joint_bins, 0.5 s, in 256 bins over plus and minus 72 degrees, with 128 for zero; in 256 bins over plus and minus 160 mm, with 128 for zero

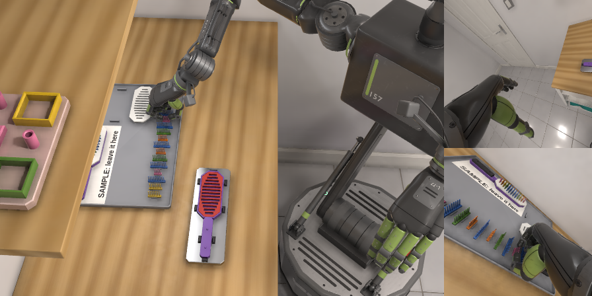R joints 63 93 -82 116 43 -66 87, 390 -506 15, 0 0 -100, 67 -74 0, 5, tips 17 32 106, 18 60 109, 7 44 70, -10 41 62, -22 40 56. L joints 117 48 -76 105 85 -98 56, 463 200 352, 0 0 -100, -100 0 0, 96, tips 15 12 123, 21 -106 124, 4 -106 125, -13 -107 122, -28 -104 102. Torso joints 343. Base. Camera 938 278 1087, -43 -44 -79, -70 71 -1

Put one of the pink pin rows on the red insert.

128 128 128 128 128 128 128 21 128 128 128 128 131 127 128 128 130 128 127 131 128 128 130 128 128 128 128 128 128 128 255 128 128 128 128 128 128 128 128 128 128 128 128 128 128 128 128 128 128 128
